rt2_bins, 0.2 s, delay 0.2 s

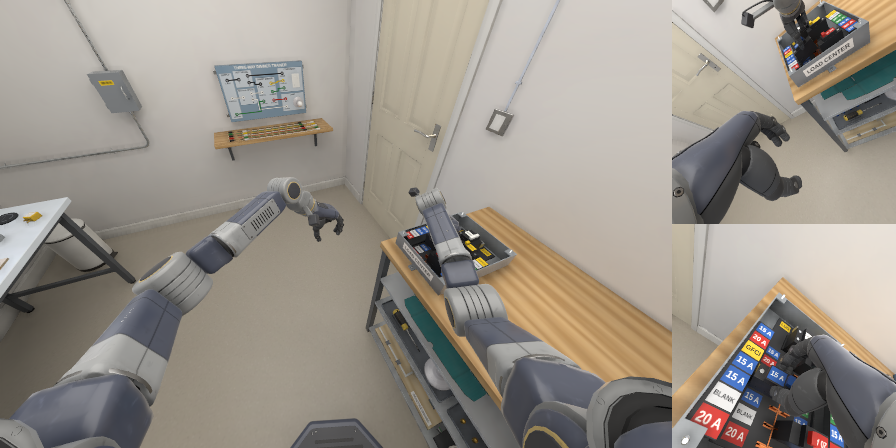R 667 -402 76, 2 -1 -100, 34 -94 1, 18, tips 18 32 123, 23 65 125, 10 64 123, -10 43 56, -22 42 51. L 640 -5 138, 0 0 -100, -48 88 0, 53, tips 15 -13 124, 24 -80 125, 7 -81 126, -10 -41 66, -21 -39 59. Base. Head -3 43. Camera 118 -4 672, 73 -4 -68, -5 -100 0

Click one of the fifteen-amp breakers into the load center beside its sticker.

0 128 128 130 128 128 128 247 128 128 128 128 128 128 128 128 128 128 128 128 128 128 128 128 128 128 128 128 128 113 128 128 128 128 128 128 128 128 128 128 128 128 128 128 128 128 128 128 128 128
